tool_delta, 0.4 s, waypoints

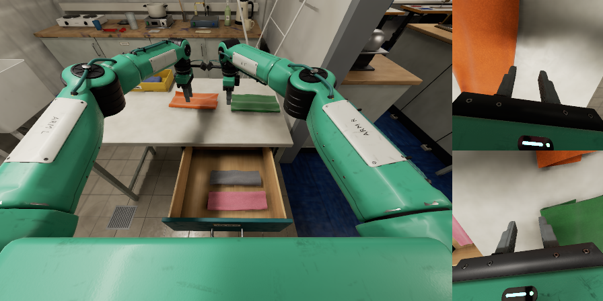R 15 428 655, 0 100 -3, 11 3 99, 38. L -186 431 679, 1 100 -4, -12 -4 -99, 38. Base. Head 0 52. Camera 1385, 0 79 62, 100 0 0

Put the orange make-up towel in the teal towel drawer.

R498499500500500500500 L502500500500500500501 B534527501 E500500
